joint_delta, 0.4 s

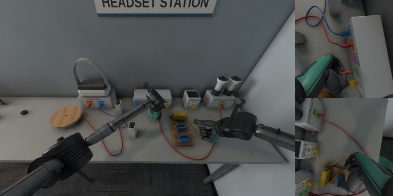R joints 26 78 -42 130 48 -60 172, 448 -233 72, 60 61 -52, -4 -63 -77, 11, tips 18 28 107, 18 66 108, 6 43 75, -10 40 66, -22 39 60. L joints 53 5 -58 77 26 -80 170, 584 -81 36, 54 -62 -56, 6 -64 77, 1, tips 17 -35 106, 18 -56 108, 7 -44 68, -10 -41 61, -21 -40 55. Torso joints 260. Base. Head 0 35. Camera 135 0 521, 75 0 -66, 0 -100 0

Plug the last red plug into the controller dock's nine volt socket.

Rt500500500i500500500m500500500r500500500l500500500 L504494503484499505498500t501498499i501503499m500500501r500500500l500500500 B500500500
